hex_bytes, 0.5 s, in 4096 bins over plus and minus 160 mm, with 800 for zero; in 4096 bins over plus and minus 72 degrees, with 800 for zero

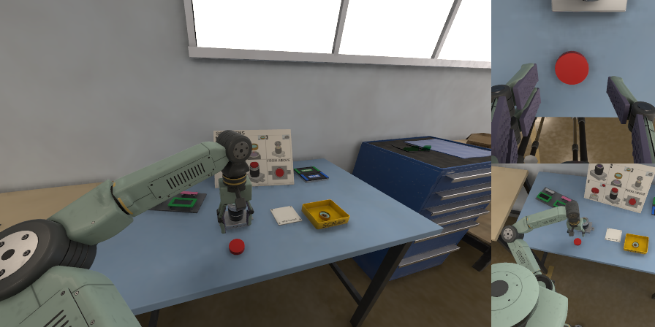R -30 375 379, 0 100 1, 97 0 24, 68. Base. Camera 476, 0 42 91, 100 0 0

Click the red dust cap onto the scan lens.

7977F0ACE8008008006EB800800800
